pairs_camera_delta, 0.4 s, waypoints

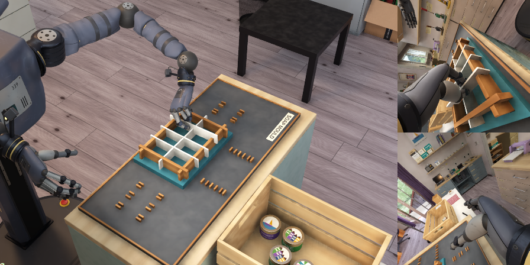R -319 95 1258, 89 12 44, 23 72 -66, 96, tips 15 -12 123, 21 106 124, 4 106 125, -13 107 122, -28 104 102. L -40 -28 1736, 37 84 38, 60 -53 59, 0, tips 15 -39 124, 23 -54 126, 7 -54 125, -10 -43 56, -22 -42 51. Camera 1273, -1 -71 -70

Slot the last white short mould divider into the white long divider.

R: position x=+0 y=+1 z=+0 | L: position x=+2 y=+5 z=+6 rotation rx=-0.1 ry=-0.3 rz=+0.5 thumb thumb_x=+2 thumb_y=-17 thumb_z=-6 index index_x=-2 index_y=+9 index_z=-4 middle middle_x=-1 middle_y=+7 middle_z=-3 ring ring_x=+0 ring_y=+0 ring_z=+0 little little_x=+0 little_y=+0 little_z=+0
